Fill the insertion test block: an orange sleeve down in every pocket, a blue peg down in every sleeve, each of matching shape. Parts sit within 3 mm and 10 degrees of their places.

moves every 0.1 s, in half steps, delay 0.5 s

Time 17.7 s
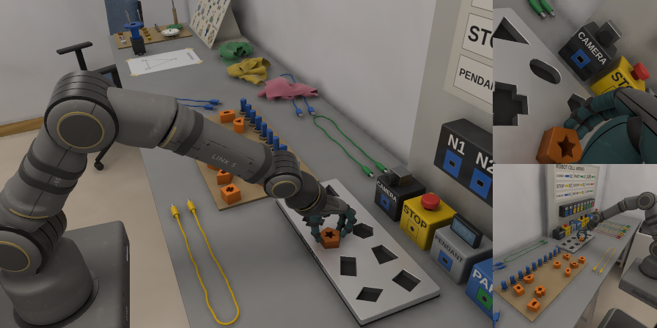C535 R532648400500600500594500535038t513514604i521565606m505565605e443561373

hold
hold
hold
B500501500
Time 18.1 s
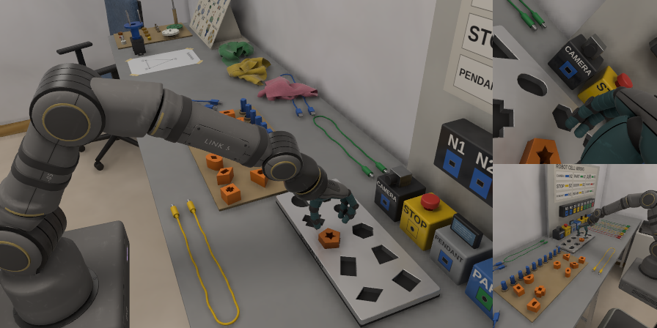C535 R532639401500600500594500535043t513512604i520567606m505567605e439559373

B500507503
B499520507
B499534511
B498545515
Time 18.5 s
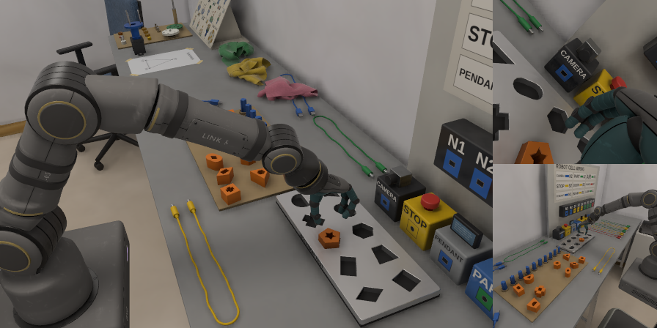C535 R532638400500600500594500535042t513512604i520567606m505567605e439558373

B498554518
B497559520
B497561521
B497559520
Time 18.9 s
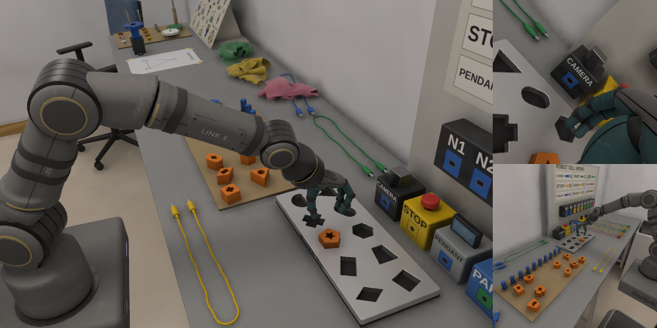C535 R530638410500600501593500537042t513512604i520567606m505567605e437558382

B498553518
B498544515
B499532511
B499518506
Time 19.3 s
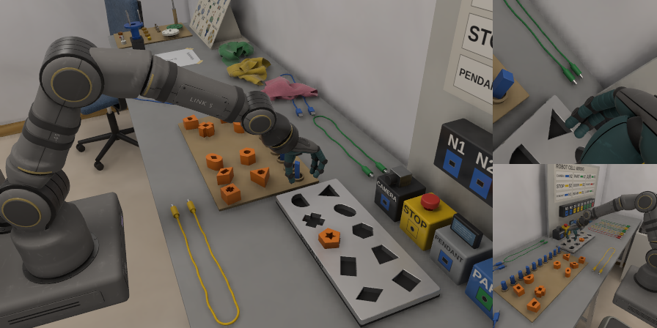C535 R520638443500600500591500542042t513512604i520567606m505567605e429558408

hold
hold
hold
R499500502
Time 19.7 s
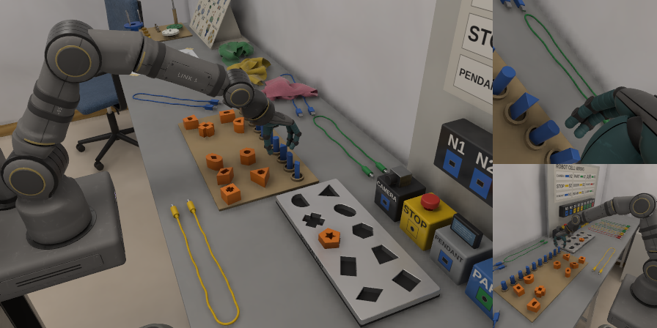C535 R510638468500600500589500546042t513512604i520567606m505567605e421558429

hold
hold
R489500523500488500500t500502500i500497500m500498500
R476502550500474500500t500505500i499497500
